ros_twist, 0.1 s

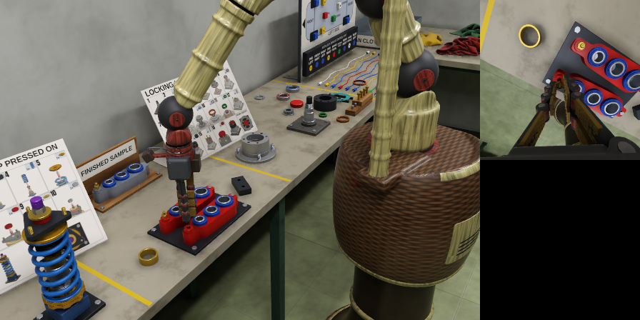R 307 531 103, 0 1 -100, 73 -68 0, 13. Base. Camera -576 1043 799, 69 -54 -48, -64 -77 -5

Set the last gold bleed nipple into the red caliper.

twist: {linear: {x: -0.010, y: 0.002, z: -0.059}, angular: {x: 0.00, y: 0.00, z: 0.00}}
gripper: {position: 0.008}
cmd_vel: {linear: {x: 0.000, y: 0.000}, angular: {z: 0.00}}
